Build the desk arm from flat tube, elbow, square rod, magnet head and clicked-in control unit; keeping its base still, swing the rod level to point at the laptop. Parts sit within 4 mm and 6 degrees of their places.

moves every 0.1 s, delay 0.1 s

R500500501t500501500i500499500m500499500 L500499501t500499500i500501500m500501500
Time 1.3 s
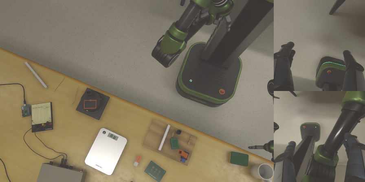C573 R582728394498600495404500527126t500425646i512574647m488574647e533743368 L698885266499600496401500516126t500575645i512426647m488426647e706825352

R496499498499502499500t500509500i500491500m500491500 L498494503t500491500i500509500m500509500
R490497492497504497500t500512500i500488500m500488500 L495485507499500500500t500488500i500512500m500512500
R483496486495508494500t500511499i500489499m500489499 L490471513497499501500t500489500i500511500m500511500
R476495480492512492500t500510499i500490499m500490499 L486459518496499501500t500489500i500511500m500511500
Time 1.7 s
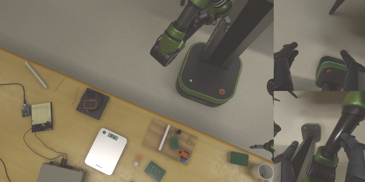C573 R579727391502600492405504531108t500437646i512561647m488561647e529746371 L697881268499600495401500515109t500564646i512438647m488438647e705827355

R472494477491514490500t500511500i500489500m500489500 L484450518496498502500t500489500i500511500m500511500
R471493476490515490500t500512500i500488500m500488500 L482445513496498502500t500489500i500511500m500511500
R473493476489516490500t500512500i500488500m500488500 L482443507495498502500t500489500i500511500m500511500
R474494477489516490500t500512500i500488500m500488500 L481443502495498502500t500489500i500511500m500511500
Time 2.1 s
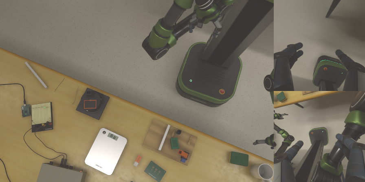C573 R571725383510598482412518545083t500449645i512549647m488549647e522751380 L691864273498599489401499513085t500552646i512450647m488450647e704829360

R475494478489516489500t500512500i500488500m500488500 L480443497495498502500t500489500i500511500m500511500
R475494478489516489500t500512500i500488500m500488500 L479443493495497502500t500489500i500512500m500512500
R476494478489516489500t500512500i500488500m500488500 L477445490494497503500t500489500i500512500m500512500
R477495479490516490500t500512500i500488500m500488500 L476446487494498503500t500488500i500512500m500512500
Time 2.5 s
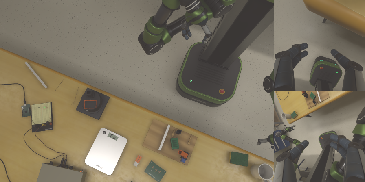C573 R561723374518592466427536558054t500464646i512535647m488535647e517759391 L683844271496598482401498510058t500538646i512463647m488463647e702828357

R477495479490516490500t500512500i500488500m500488500 L475448485494498502500t500488500i500512500m500512500
R477495479490516490500t500505499i500496499m500496499 L474448483494498502500t500487500i500513500m500513500
R476494478489516490500t500515495i500488497m500488497 L472450481494498502500t500494498i500505499m500505499
R476494478489516490500t500503499i500497499m500497499 L471451480494498503500t500483494i500513496m500513496
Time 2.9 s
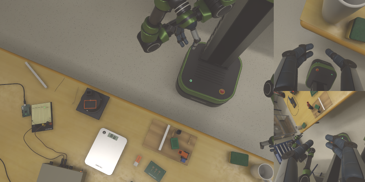C573 R553721365522585451445552565031t500476645i512524646m488524646e516766397 L674825265494597475400496508028t500523646i512478647m488478647e699824349

R476494478489516489500t500513496i500490498m500490498 L469452479495498503500t500495499i500504499m500504499
R475494477490516489500t500496502i500503501m500503501 L469454478495498502500t500487496i500511497m500511497
R474494476490515490500t500506499i500495499m500495499 L468455476495498502500t500504502i500498501m500498501
R474494475490515490500t500493503i500504502m500504502 L467457475495498502500t500507503i500496502m500496502
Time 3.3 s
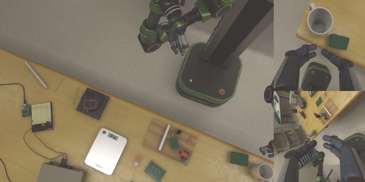C573 R543719356522574437466567567018t500483643i512518645m488518645e517773400 L662808257492595469400494506008t500511642i512487644m488487644e694816337

R478495478491513492500 L467459474495498502500
R483496482493510494500 L469462473
R489497489496507496500 L475469476t500501500
L483477481
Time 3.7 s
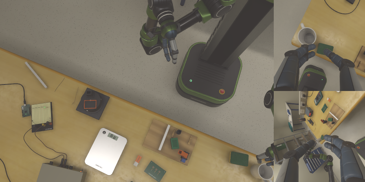C573 R535717348519566427483575563025t500479645i512520647m488520647e519779400 L650793247491593464400492504021t500520646i512482647m488482647e687805327

L491486489
hold
hold
hold
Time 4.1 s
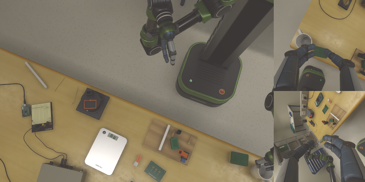C573 R534717347518565426485576563025t500478645i512521647m488521647e520780400 L647789243491593464400492504021t500520645i512482647m488482647e684799322

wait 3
R503498501 L502499501
R503498502
hold
hold
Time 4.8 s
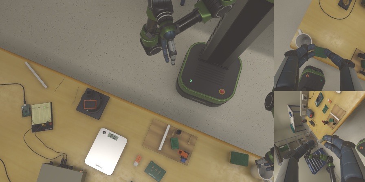C573 R534717347518565426485576563025t500478645i512521647m488521647e520780400 L647789243491593464400492504021t500520645i512482647m488482647e684799322

hold
B500499500
B503493500
B508482500
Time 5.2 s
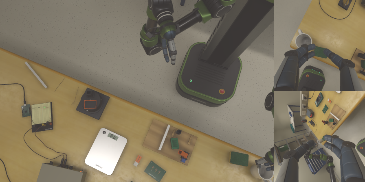C573 R534716348518565426485576563025t500478645i512521647m488521647e519780400 L647789243491593464400492504021t500520645i512482647m488482647e683799322

B514470500
B519459500
L496499501 B523451500
B525446501
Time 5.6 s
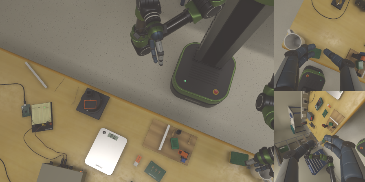C573 R519717346518565426485576563025t500478645i512521647m488521647e507780399 L631789242491593464400492504021t500520645i512482647m488482647e671799321

B526444501
B526444500
B525446500
B522452500
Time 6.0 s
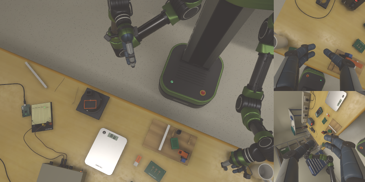C573 R488717344518565426485576563025t500478645i512521647m488521647e474780397 L601789240491593464400492504021t500520645i512482647m488482647e638799319

B518460500
B514470500
B509481500
hold
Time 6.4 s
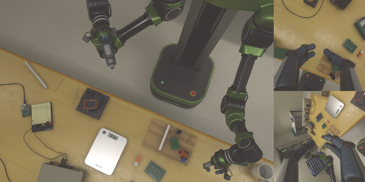C573 R472717344518565426485576563025t500478645i512521647m488521647e458779396 L586789239492593464400492504021t500520645i512482647m488482647e623799318

hold
hold
hold
hold
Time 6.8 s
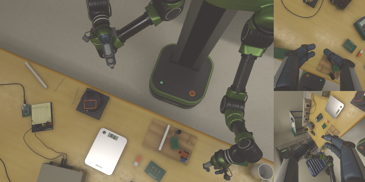C573 R474716344518565426485576563025t500478645i512521647m488521647e458779396 L587788239491593464400492504021t500520645i512482647m488482647e623799319

hold
hold
hold
L500499502
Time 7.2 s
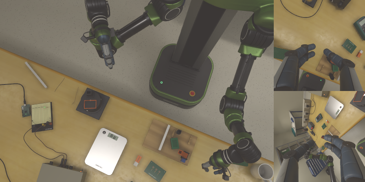C573 R473717344518565426485576563025t500478645i512521647m488521647e458780396 L586789239491593464400492504021t500520645i512482647m488482647e623799318

L492500505501501500500
L482501511502502499500
L468501518504504498500
L456500524505506497500
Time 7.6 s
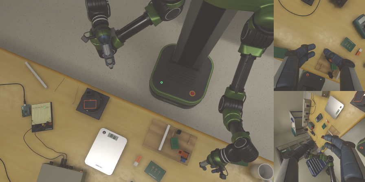C573 R473717344518565426485576563025t500478645i512521647m488521647e458780396 L582789242491593465400493505021t500520645i512482647m488482647e621799319

L449498530507508497500
L447498533508510497500
L447502535509510496500
L449509535510510496500
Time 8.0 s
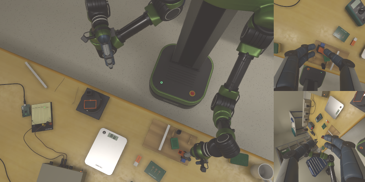C573 R473717344518565426485576563025t500478645i512521647m488521647e458780396 L563789252492596474401496515021t500520645i512482647m488482647e611797320

L452519534510510496500
L455529531510511496500
L459538528510511496500
L464545524509510496500
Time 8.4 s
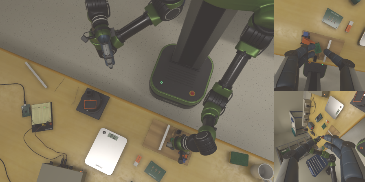C573 R473717344518565426485576563025t500478645i512521647m488521647e458780396 L544799266496599489404500529021t500520645i512482647m488482647e599795325

L470549520508509497500
L476550516507508498500
L485542510505506499500
L493532505503503499500
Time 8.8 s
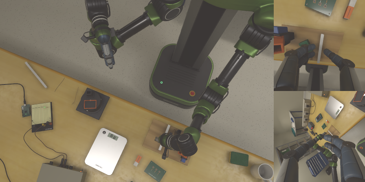C573 R473717344518565426485576563025t500478645i512521647m488521647e458780396 L534816272500600499408500539021t500520645i512482647m488482647e596798329

L498518502
hold
hold
hold
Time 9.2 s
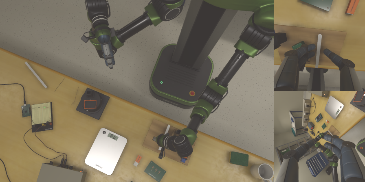C573 R473717344518565426485576563025t500478645i512521647m488521647e458780396 L533821272500600500408500539021t500520645i512482647m488482647e596799330

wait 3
L503508502
L504517503500501500500
L504524503
L503524502
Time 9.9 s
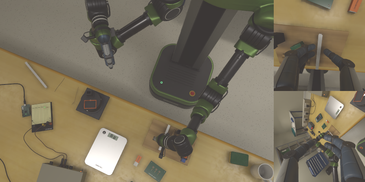C573 R473717344518565426485576563025t500478645i512521647m488521647e458780396 L534825273500600500408500540021t500520645i512482647m488482647e597800331

L503523502
L502519502
L501512501
hold
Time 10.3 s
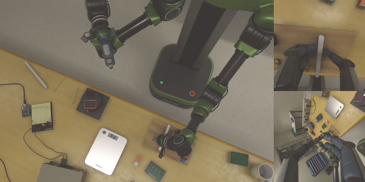C573 R473717344518565426485576563025t500478645i512521647m488521647e458780396 L534833273500600500408500540021t500520645i512482647m488482647e598803333

hold
hold
Lt500495500i500505500m500505500
hold
Lt500495500i500505500m500505500
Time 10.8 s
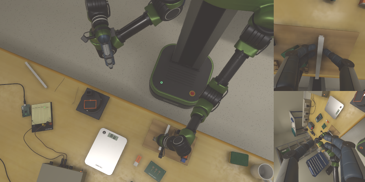C573 R473717344518565426485576563025t500478645i512521647m488521647e458780396 L534834273500600500408500540017t500517645i512484647m488484647e599804333

Lt500495500i500505500m500505500
Lt500495500i500505500m500505500
Lt500499499i500501499m500501499
Lt500488494i500510495m500510495
Lt500477487i500519491m500518491
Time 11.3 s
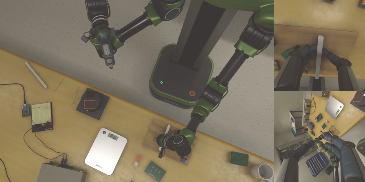C573 R473717344518565426485576563025t500478645i512521647m488521647e458780396 L534834273500600500408500540010t500514646i512487647m488487647e599804333

Lt500470482i500524488m500524488
Lt500472483
Lt500473484i500524488m500524488
hold
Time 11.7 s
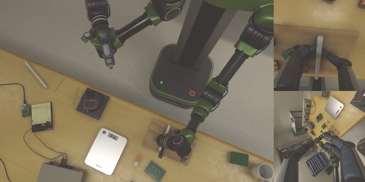C573 R473717344518565426485576563025t500478645i512521647m488521647e458780396 L534834273500600500408500540006t500511644i512488646m488488646e599804333

hold
L501491501
L501483501
L501474500
L502472501
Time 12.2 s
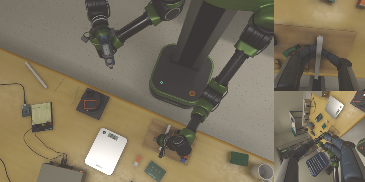C573 R473717344518565426485576563025t500478645i512521647m488521647e458780396 L534831273500600500408500540006t500511643i512488646m488488646e598803333

L501474500
L501479501
L501488501
hold
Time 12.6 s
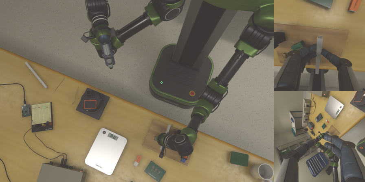C573 R473717344518565426485576563025t500478645i512521647m488521647e458780396 L534823273500600500408500540006t500511643i512488646m488488646e597800331

hold
hold
L495494505499502502500t500474485i500525487m500525487
L487487511497503505500
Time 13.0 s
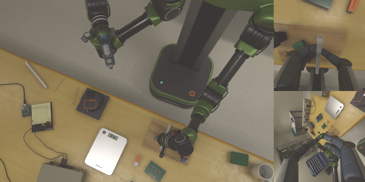C573 R473717344518565426485576563025t500478645i512521647m488521647e458780396 L534821273500600500408500540006t500511643i512488646m488488646e597800331

L475479519494506509500
L467474526491508512500
L461470531490510514500
L460469533489511515500
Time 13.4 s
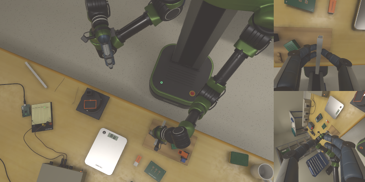C573 R473717344518565426485576563025t500478645i512521647m488521647e458780396 L522813282486599491413493549006t500511643i512488646m488488646e594802336

L461469533489512516500
L462471532488512516500
L463472532488511516500
L464473532488511516500
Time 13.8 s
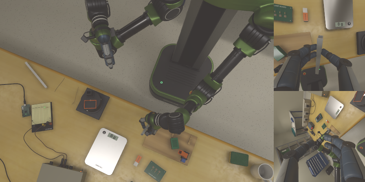C573 R473717344518565426485576563025t500478645i512521647m488521647e458780396 L507802293465592480424485563006t500511643i512488646m488488646e590804342

L465473531489512517500
L465474530489512517500
L465476530489512516500
L465477530488511516500t500475486
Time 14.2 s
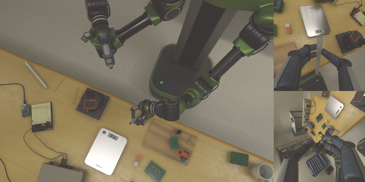C573 R473717344518565426485576563025t500478645i512521647m488521647e458780396 L495793302447581475436481574006t500511643i512488646m488488646e588806346

L464478530488512516500
L463478530488512517500
L462479529488512517500
L461480530488512517500
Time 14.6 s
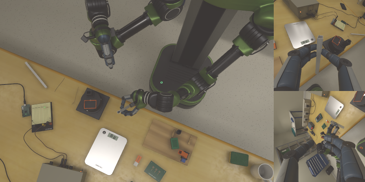C573 R473717344518565426485576563025t500478645i512521647m488521647e458780396 L481785313428564473451482585006t500511643i512488646m488488646e585807351

L460481530488511517500
L458482530488511516500
L456483530488511516500
L455484530489512516500
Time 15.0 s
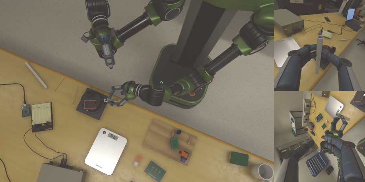C573 R473717344518565426485576563025t500478645i512521647m488521647e459780395 L465778324414544476467487594006t500511643i512488646m488488646e581806356

L453486530489512516500
L452487530489511515500
L455489528490509514500
L461493524492508511500
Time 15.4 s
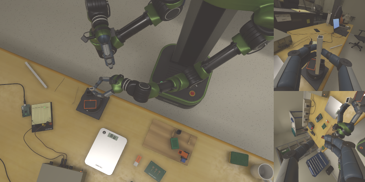C573 R473717344518565426485576563025t500478645i512521647m488521647e459779395 L447773334404524484483496598006t500511643i512488646m488488646e574801359

L475502516495505508500
L488510508
L498510502499501501500
hold
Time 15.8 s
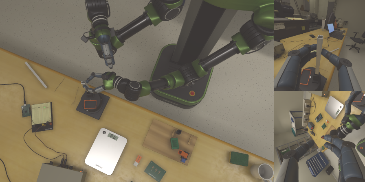C573 R473717344518565426485576563025t500478645i512521647m488521647e459779395 L438775340402515489489501599006t500511643i512488646m488488646e569796361

L502500500
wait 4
L502499501
Lt500476487i500526486m500526486
hold
L501499500
L499500499
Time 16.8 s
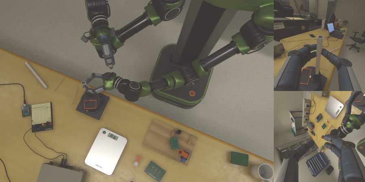C573 R473717344518565426485576563025t500478645i512521647m488521647e459779395 L438775340402515489489501599006t500511644i512488646m488488646e569796361

L498501499499499501500
hold
L500500500
L501501500
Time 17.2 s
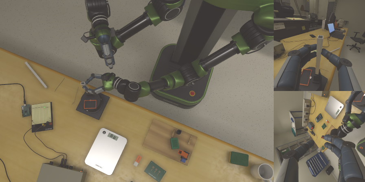C573 R473717344518565426485576563025t500478645i512521647m488521647e459779395 L437776339402514488488502599006t500511644i512488646m488488646e569796361

L502502500
L502502501
L501502501
L501502501
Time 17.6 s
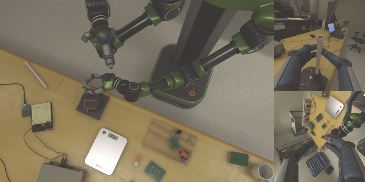C573 R473717344518565426485576563025t500478645i512521647m488521647e459779395 L437777339402514488488502599006t500511644i512488646m488488646e569796361

L501503501
L502503501
L502502500
hold
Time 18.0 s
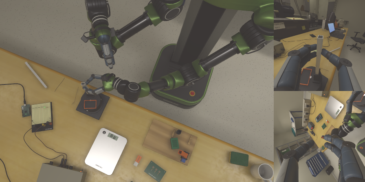C573 R473717344518565426485576563025t500478645i512521647m488521647e459779395 L437778339402514488488502599006t500511644i512488646m488488646e570797361

hold
L501499501
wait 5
L502498501
hold
Lt500476488
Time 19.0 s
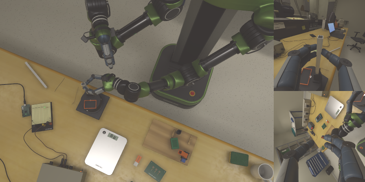C573 R473717344518565426485576563025t500478645i512521647m488521647e459779395 L437778339402514488488502599006t500511644i512488646m488488646e570797361

hold
hold
L502506500
L502513500
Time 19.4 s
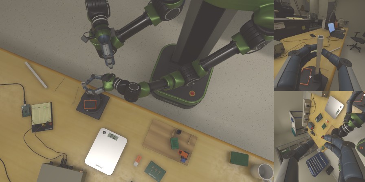C573 R473717344518565426485576563025t500478645i512521647m488521647e459779395 L437778339402514488488502599006t500512644i512488646m488488646e570797361

L502518500
L501518501
L501518501
L501518501
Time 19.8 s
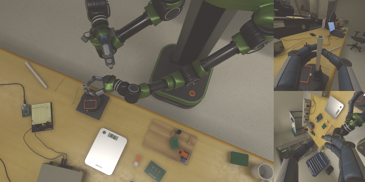C573 R473717344518565426485576563025t500478645i512521647m488521647e459779395 L437785339402514488488502599006t500512644i512488646m488488646e571798362

L502512501
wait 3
Lt500487495i500514494m500514494
Lt500501500i500501500m500501500
Lt500501500i500499500m500499500
Lt500502500i500497500m500498500
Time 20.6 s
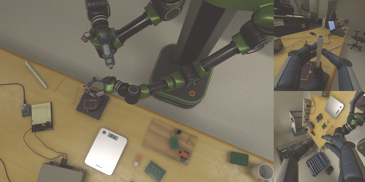C573 R473717344518565426485576563025t500478645i512521647m488521647e459779395 L437789339402514488488502599010t500514645i512487647m488487647e572800362

Lt500503499i500497499m500497499
Li500497499m500497499
Lt500502500i500498500
Lt500502501i500497500m500497500
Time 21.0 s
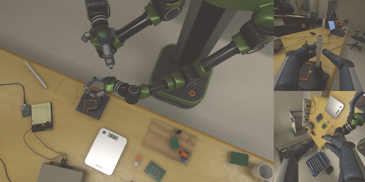C573 R473717344518565426485576563025t500478645i512521647m488521647e459779395 L437789339402514488488502599016t500517644i512484646m488484646e572800362

Lt500502502i500498501
Lt500502501m500498501
hold
Lt500501500i500499500
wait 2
L512497502t500504500i500496500m500497500
L523496503m500496500
L530497502t500504500
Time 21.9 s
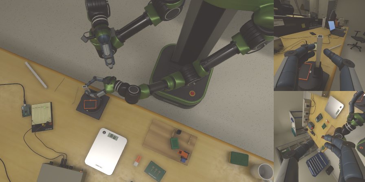C573 R473717344518565426485576563025t500478645i512521647m488521647e459779395 L439788340402514488488502599025t500521645i512479647m488480647e574803363

L533498499501499500500
L537502492501496499500i500499500
L544506485502493498500
L550509479502491497500
